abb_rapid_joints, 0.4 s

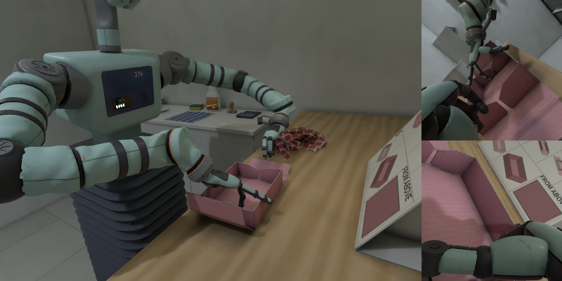R joints 63 51 -71 114 51 -68 77, 493 -79 23, 8 2 -100, 87 49 8, 81, tips 82 -19 65, 18 56 105, 4 130 85. L joints 51 65 -55 94 143 -55 -59, 482 179 42, 4 -32 -95, -11 94 -33, 29, tips 13 -11 90, 13 -68 91, 5 -37 62. Torso joints 231. Base. Camera 746 -498 376, -54 77 -34, 83 55 -8
T_ROB_R: MoveAbsJ [63.5,51.0,-70.6,113.8,51.2,-67.7,76.6], vmax, fine, tool0;
T_ROB_R: g_MoveTo 80.6;
T_ROB_R: Set_thumb [81.8,-19.3,65.5];
T_ROB_R: Set_index [17.8,56.4,105.5];
T_ROB_R: Set_middle [4.0,130.0,84.7];
T_ROB_L: MoveAbsJ [50.5,65.2,-55.0,93.9,142.7,-54.9,-59.0], vmax, fine, tool0;
T_ROB_L: g_MoveTo 28.6;
T_ROB_L: Set_thumb [13.0,-11.5,90.3];
T_ROB_L: Set_index [13.0,-68.5,91.1];
T_ROB_L: Set_middle [5.2,-36.9,62.0];
Set_torso [230.5];
Set_base [0.0,0.0,0.0];

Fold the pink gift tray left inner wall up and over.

T_ROB_R: MoveAbsJ [63.7,50.5,-71.2,113.4,51.6,-68.5,76.3], vmax, fine, tool0;
T_ROB_R: Set_thumb [79.2,-20.1,68.6];
T_ROB_R: Set_index [17.8,56.6,105.5];
T_ROB_R: Set_middle [9.6,122.0,92.9];
T_ROB_L: MoveAbsJ [49.4,64.6,-57.0,90.9,143.3,-55.1,-63.3], vmax, fine, tool0;
T_ROB_L: g_MoveTo 29.1;
T_ROB_L: Set_thumb [13.1,-10.3,90.0];
T_ROB_L: Set_index [13.1,-68.0,90.9];
T_ROB_L: Set_middle [5.2,-36.0,62.3];
Set_torso [229.1];
Set_base [0.0,0.1,0.0];
